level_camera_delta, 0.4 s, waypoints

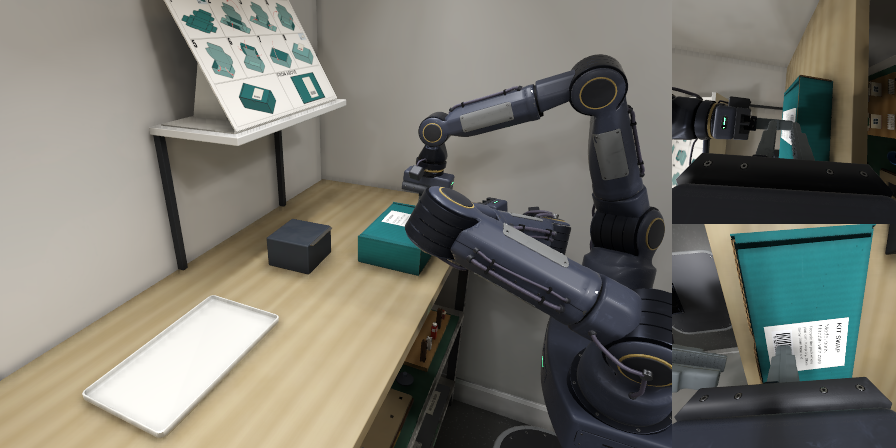R 207 448 1000, -7 100 4, -88 -8 46, 0. L 279 427 956, -61 14 78, 14 99 -7, 20. Base. Camera 528, -1 42 91, 100 1 0

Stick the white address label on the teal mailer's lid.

R510445516500500499540 L471470447491500482526 B500500500
